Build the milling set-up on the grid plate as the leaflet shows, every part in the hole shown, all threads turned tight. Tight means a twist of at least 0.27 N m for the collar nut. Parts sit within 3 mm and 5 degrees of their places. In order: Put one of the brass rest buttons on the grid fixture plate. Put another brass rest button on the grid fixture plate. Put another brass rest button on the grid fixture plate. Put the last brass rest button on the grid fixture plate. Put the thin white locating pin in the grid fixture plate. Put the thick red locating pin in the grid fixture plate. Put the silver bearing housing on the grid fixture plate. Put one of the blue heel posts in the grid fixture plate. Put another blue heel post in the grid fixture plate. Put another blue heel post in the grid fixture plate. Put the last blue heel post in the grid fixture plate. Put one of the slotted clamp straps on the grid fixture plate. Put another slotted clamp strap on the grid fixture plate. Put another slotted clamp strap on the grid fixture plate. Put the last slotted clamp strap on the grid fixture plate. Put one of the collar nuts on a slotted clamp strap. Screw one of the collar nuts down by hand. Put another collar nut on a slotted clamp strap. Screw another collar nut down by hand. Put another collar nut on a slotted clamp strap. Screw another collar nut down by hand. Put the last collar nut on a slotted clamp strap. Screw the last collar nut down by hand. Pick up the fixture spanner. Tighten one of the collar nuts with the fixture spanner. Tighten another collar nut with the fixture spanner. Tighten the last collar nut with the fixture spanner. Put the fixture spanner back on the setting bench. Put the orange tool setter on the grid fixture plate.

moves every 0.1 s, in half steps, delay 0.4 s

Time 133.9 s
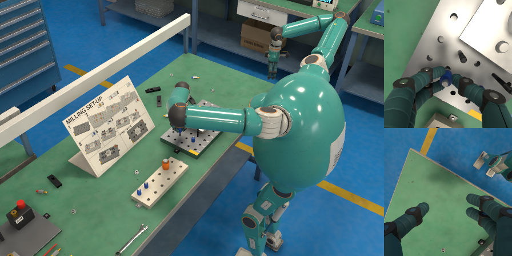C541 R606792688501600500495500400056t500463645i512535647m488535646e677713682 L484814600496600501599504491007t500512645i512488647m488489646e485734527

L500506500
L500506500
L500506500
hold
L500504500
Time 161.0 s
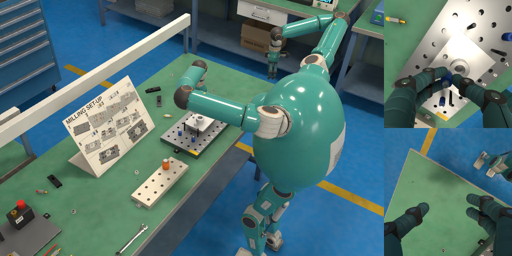C541 R606792688501600500495500400056t500463645i512535647m488535646e677713682 L505799623495600500600505500006t500513645i512491646m488488646e491729551

L523566543500504500500
L509562518502502499500
L501538502
hold
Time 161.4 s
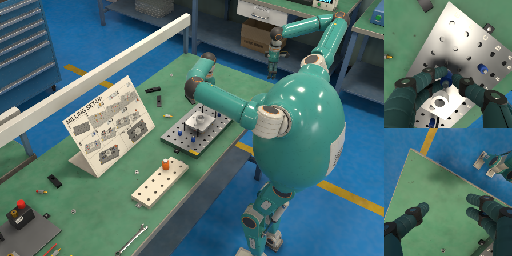C541 R606792688501600500495500400056t500463645i512535647m488535646e677713682 L516802643495600501600505493006t500513645i512491646m488488646e502733570

L500500500
hold
hold
L500504500
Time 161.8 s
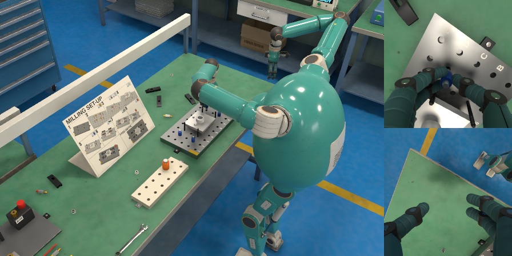C541 R606792688501600500495500400056t500463645i512535647m488535646e677713682 L519814649495600501599505491006t500513645i512491646m488488646e507740576

L500506500
L502506501
L501506502
L500506500
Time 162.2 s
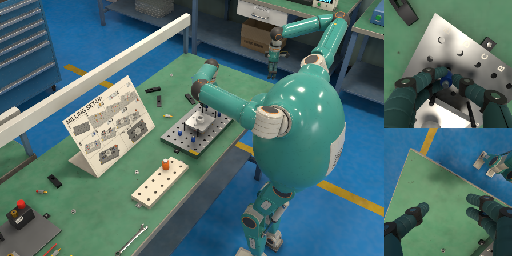C541 R606792688501600500495500400056t500463645i512535647m488535646e677713682 L519814649495600501599505491006t500513645i512491646m488488646e507740576

L500504500
L500504500
L500504500
L500506500
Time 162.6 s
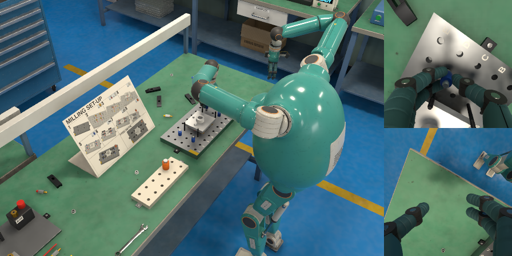C541 R606792688501600500495500400056t500463645i512535647m488535646e677713682 L519816649495600501599505491006t500513645i512491646m488488646e507741576

L500506500
L500506500
L500508500
L500508500
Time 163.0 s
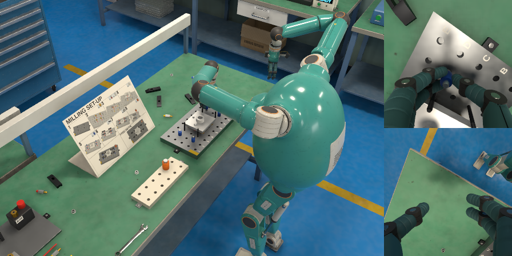C541 R606792688501600500495500400056t500463645i512535647m488535646e677713682 L519817649495600501599505491006t500513645i512491646m488488646e508742576

L500508500
L499506498
L499504498
L500504500i500507497m500511496
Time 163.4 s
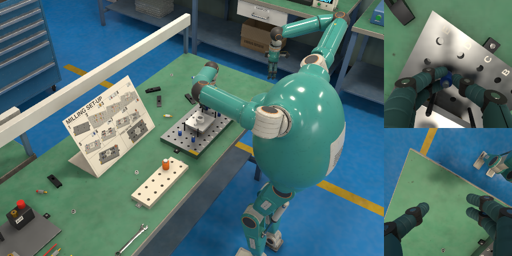C541 R606792688501600500495500400056t500463645i512535647m488535646e677713682 L519819649495600501599505491006t500513645i512491646m488488646e508743577

L500506500
hold
L500500500
L500498500
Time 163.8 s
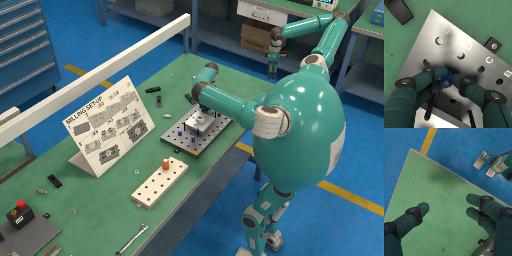C541 R606792688501600500495500400056t500463645i512535647m488535646e677713682 L519820649495600501599505491006t500513645i512491646m488488646e508743577

hold
hold
hold
hold
Lt500492497i500504499m500508497
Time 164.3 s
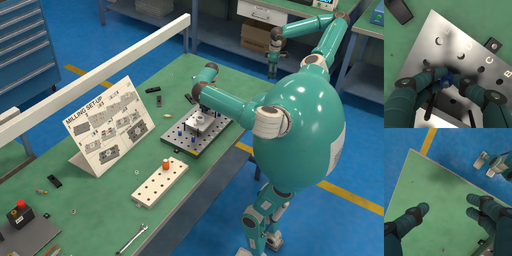C541 R606792688501600500495500400056t500463645i512535647m488535646e677713682 L519820649495600501599505491006t500513645i512492646m488488646e508743577

Lt500498499i500501499m500502499
Lt500501500i500499500m500499500
Lt500502500i500498500m500498500
Lt500503500i500497500m500497500
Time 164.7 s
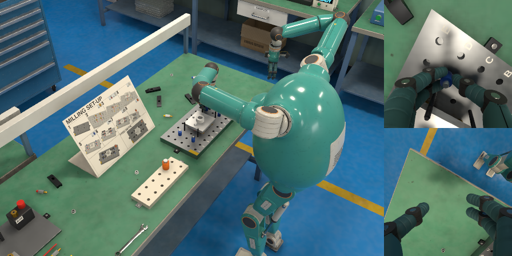C541 R606792688501600500495500400056t500463645i512535647m488535646e677713682 L519820649495600501599505491006t500513645i512492646m488488646e508743577

Lt500504500i500494500m500496500
Lt500509500i500487500m500491500
Lt500506500m500493500
Li500493500m500496500
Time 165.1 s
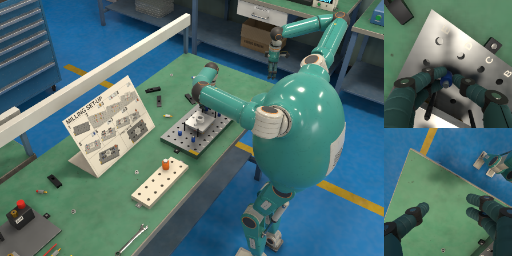C541 R606792688501600500495500400056t500463645i512535647m488535646e677713682 L519820649495600501599505491010t500515645i512490646m488486647e508743577

Lt500501500
hold
hold
L500478500
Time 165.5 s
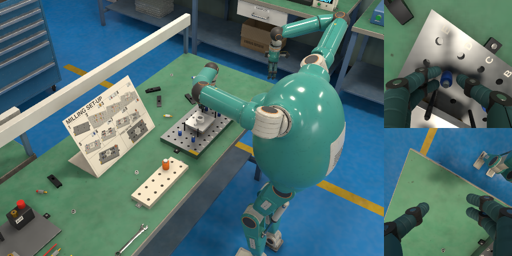C541 R606792688501600500495500400056t500463645i512535647m488535646e677713682 L519820649495600501599505491026t500522645i512480646m488478647e508743577

L500456500
L500438500
L502432499499500496500
L500442500498500494500
L498460501498500492500
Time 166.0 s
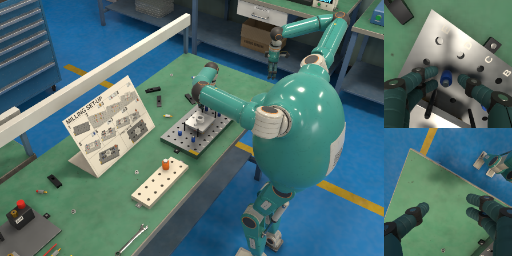C541 R606792688501600500495500400056t500463645i512535647m488535646e677713682 L519818649495600501599505491028t500523645i512477646m488478647e508742577

L500480500
L500494500
hold
hold
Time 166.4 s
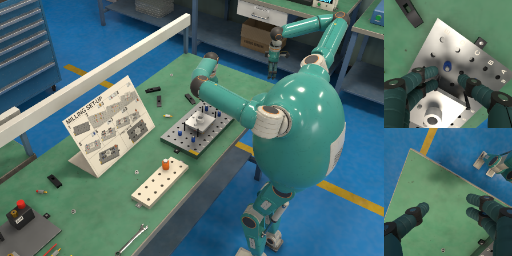C541 R606792688501600500495500400056t500463645i512535647m488535646e677713682 L519804649497600501600503491028t500523645i512477646m488478647e506735575

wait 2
B503498495
B511491482
B520483464
B528476450
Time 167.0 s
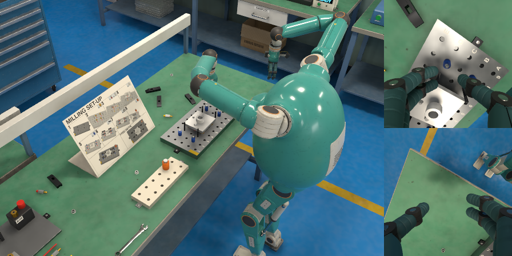C541 R606792688501600500495500400056t500463645i512535647m488535646e677713682 L519802649499600500600501491028t500523645i512477646m488478647e506734575

B532472443
B532473445
B526478454
B517486470
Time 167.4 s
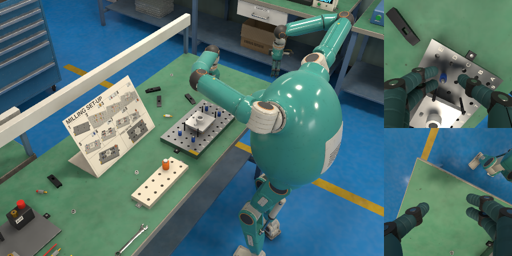C541 R613792695501600500487500401056t500463645i512535647m488535646e682713683 L524802662500600500599501484028t500523645i512477646m488478647e506734587

B506495488
hold
hold
hold
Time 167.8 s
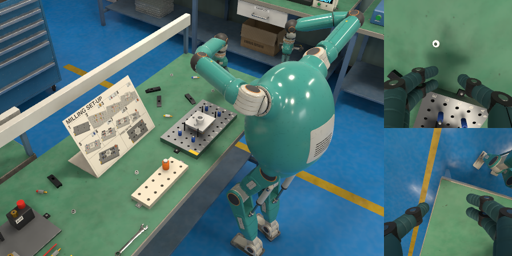C541 R630793710500600499472500404056t500463645i512535647m488535646e697713686 L536802692499600500595500468028t500523645i512477646m488478647e507734620

hold
hold
hold
hold
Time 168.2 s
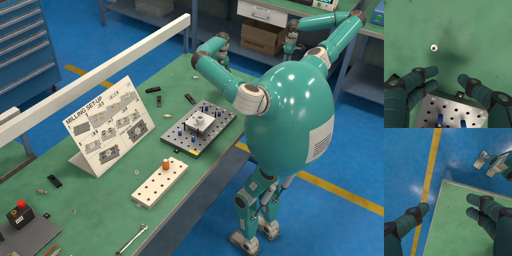C541 R631792709500600500471500404056t500463645i512535647m488535646e699713686 L537801691499600500595501468028t500523645i512477646m488478647e508734624

hold
hold
L478508494500486500500t500506500i500495500m500495500
L452518486501472502500t500507500i500494500m500493500
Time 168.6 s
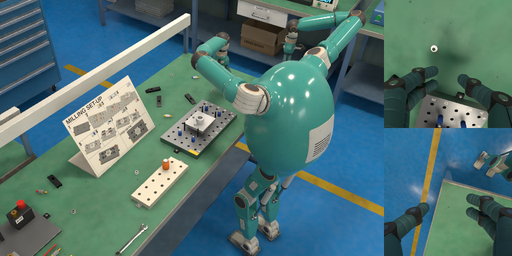C541 R631792709501600500471500404056t500463645i512535647m488535646e699713686 L537802692499600500595501468028t500523645i512477646m488478647e507734624

L431526480499460503500m500494500
L418530478499452503500i500497500
L414534476499448503500
L414534476499448503500
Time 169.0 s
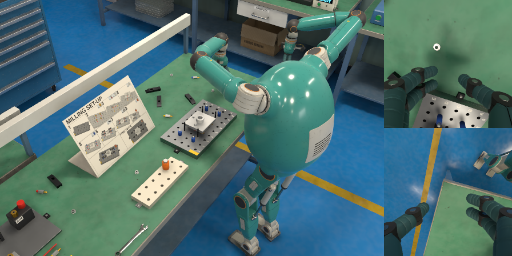C541 R631792710500600500471500404056t500463645i512535647m488535646e699713686 L534803691499600500597501475033t500526645i512475646m488475647e506734623

L415534478499448503500
L418534478499452503500
L431528480502460503500
L450520485502468503500
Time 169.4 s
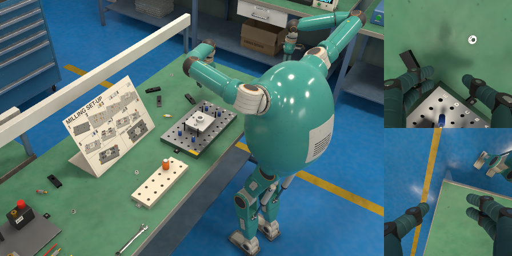C541 R631792709500600500471500404056t500463645i512535647m488535646e699713686 L516810686497600499599503511042t500530645i512471646m488471647e498737617

L474510492
L492504498500496500500
hold
hold
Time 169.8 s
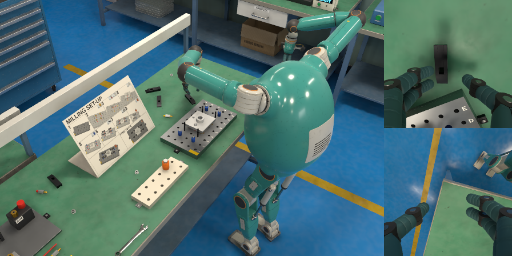C541 R631792709501600500471500404056t500463645i512535647m488535646e699713686 L499817682496600498590504544042t500530645i512471646m488471647e492741611

L500522500
L498544501498502501500
L498548501
L499536503
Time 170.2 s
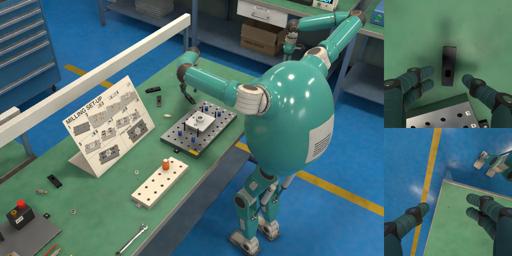C541 R631792709501600500471500404056t500463645i512535647m488535646e699713686 L497818681496600498588504548042t500530645i512471646m488471647e491741610

L500522500
hold
hold
Lt500496500i500504500m500505500
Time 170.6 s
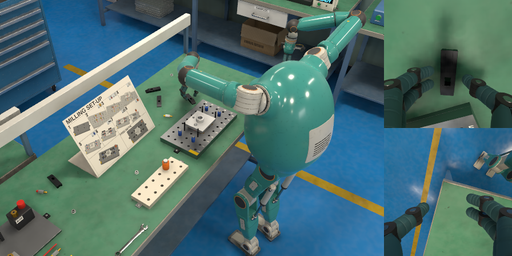C541 R631792710501600500471500404056t500463645i512535647m488535646e699713686 L497826681496600497588505547042t500530645i512471646m488471647e493746611

Li500505500
Lt500496500m500506500
Lt500496500i500505500m500506500
Lt500496500i500505500m500506500
Lt500496500i500505500m500506500
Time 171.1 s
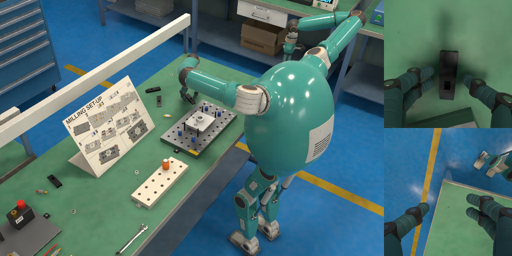C541 R631792709501600500471500404056t500463645i512535647m488535646e699713686 L497828681495600497588505547040t500529645i512472646m488472647e494747611

Lt500496500i500505500m500506500
Lt500496500i500505500m500501499
Lt500499500i500505500
Lt500498499i500502499m500504499
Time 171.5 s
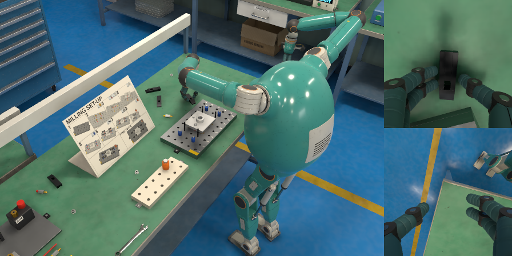C541 R631792709501600500471500404056t500463645i512535647m488535646e699713686 L497828681496600497588505547028t500524645i512478646m488479647e493747611

Lt500492497i500506497m500510497
Lt500485494i500511495m500513496
Lt500484494i500511496m500513496
Lm500512496
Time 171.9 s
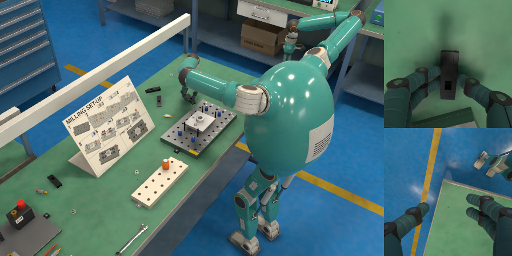C541 R631792709501600500471500404056t500463645i512535647m488535646e699713686 L497828681495600497588505547023t500521645i512482647m488481646e493747611

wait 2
L500478500
L500452500
L500424500502502499500
L504410491500508500500
L516414468500526500500
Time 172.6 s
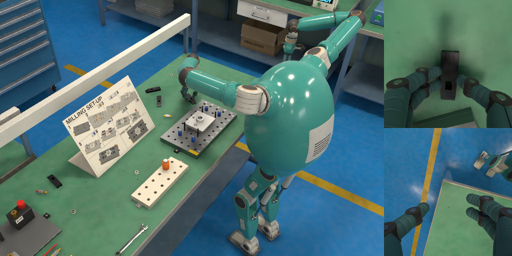C541 R631792709501600500471500404056t500463645i512535647m488535646e699713686 L497828681496600497588505547020t500520645i512483646m488483646e494747611

L527436443499546498500
L531464426499558498500
L534484423499564498500
L535496422499564498500
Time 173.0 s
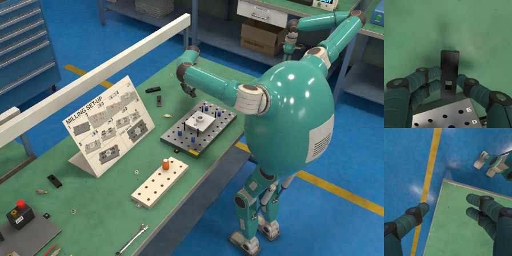C541 R631792709500600500471500404056t500463645i512535647m488535646e699713686 L497813680495600498589505545020t500520645i512483646m488483646e491739609

L537500421499564498500
L535502422498566501500
L535504424498564501500e482488453
L528510437497550499500e488492463
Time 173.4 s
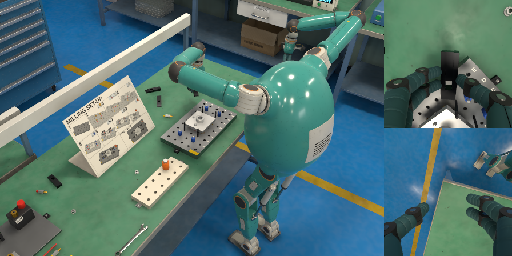C541 R631792709500600500471500404056t500463645i512535647m488535646e699713686 L504803666495600500600505505020t500520645i512483646m488483646e482731596

L519514454497536499500
L511510475500520500500
L505504493500506500500
hold
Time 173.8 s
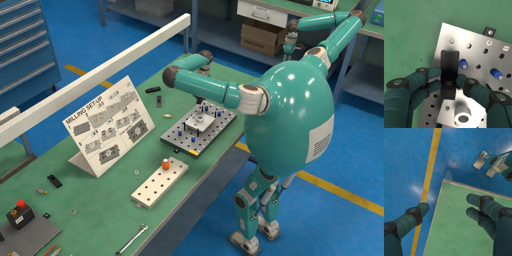C541 R631792709500600500471500404056t500463645i512535647m488535646e699713686 L512803649495600503590505457020t500520645i512483646m488483646e477729584

hold
L498498501
L497502502497502499500
L495504503495502503500
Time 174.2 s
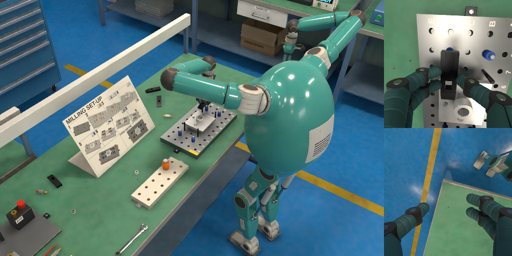C541 R631792709501600500471500404056t500463645i512535647m488535646e699713686 L515806642495600503581506442020t500520645i512483646m488483646e476729581

L498506504
L499504503
L500504500
L500504500
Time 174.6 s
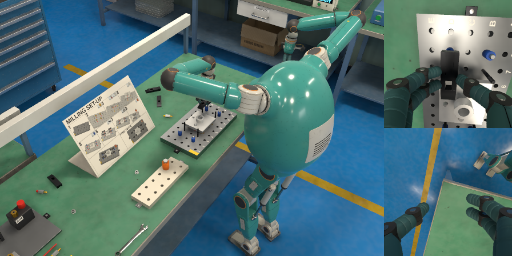C541 R631792709501600500471500404056t500463645i512535647m488535646e699713686 L514806642496600502581505442020t500520645i512483646m488483646e476730581

L500504500
L500506500
L500508500
L500508500
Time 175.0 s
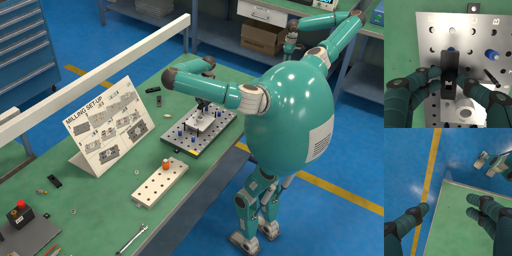C541 R631792709501600500471500404056t500463645i512535647m488535646e699713686 L514807643494600500581505441020t500520645i512483646m488483646e476730582

L500508500
L500510500
L500510500
L500508500
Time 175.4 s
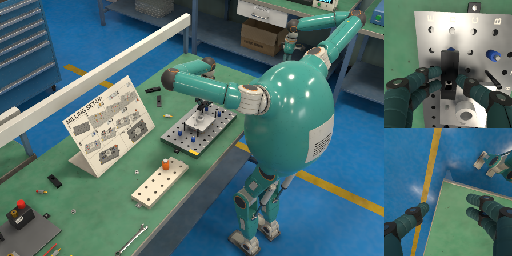C541 R631792709501600500471500404056t500463645i512535647m488535646e699713686 L514809643494600501581505441020t500520645i512483646m488483646e476731583

L500508500m500513495
L500508500
L500506500
L500504500
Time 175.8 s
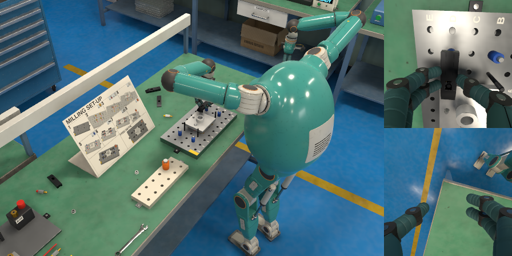C541 R631792709501600500471500404056t500463645i512535647m488535646e699713686 L514811643494600501581505441020t500520645i512483646m488483646e476733583

hold
L500502500
L500502500
L500504500
